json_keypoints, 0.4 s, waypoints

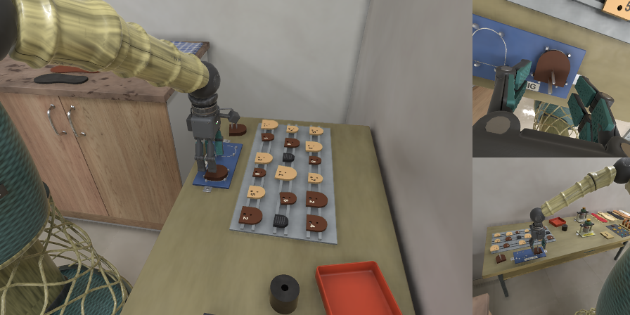R 505 380 61, 1 0 -100, 20 -98 0, 69. Base. Camera 860 -217 591, -33 72 -61, 92 39 -4
{"arm": {"points": [504.0, 380.7, 181.3, 496.3, 423.8, 61.1, 514.0, 337.0, 61.5]}, "base": [0.0, 0.0, 0.000]}

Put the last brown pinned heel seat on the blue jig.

{"arm": {"points": [503.1, 380.4, 246.6, 495.5, 423.6, 126.5, 513.2, 336.9, 126.8]}}
